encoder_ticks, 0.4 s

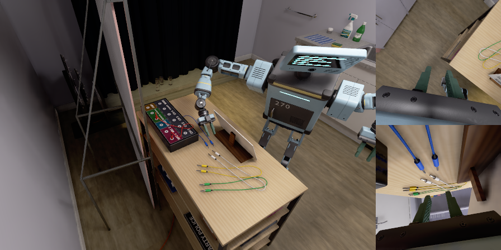R joints -25 102 15 105 -13 31 -99, 462 -363 98, 42 71 -57, -86 51 0, 33. L joints 6 122 33 111 115 -79 35, 449 373 355, 26 0 -97, 0 -100 0, 33. Torso joints 443. Base. Camera 1395 109 1086, -61 -43 -66, -58 82 0
1764,3209,2217,3244,1898,2401,919,33,2120,3432,2424,3307,3353,1148,2451,33,443,0,0,2048

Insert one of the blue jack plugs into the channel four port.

1564,3220,2321,3228,2018,2361,751,33,2115,3429,2429,3308,3349,1146,2453,33,444,0,0,2048
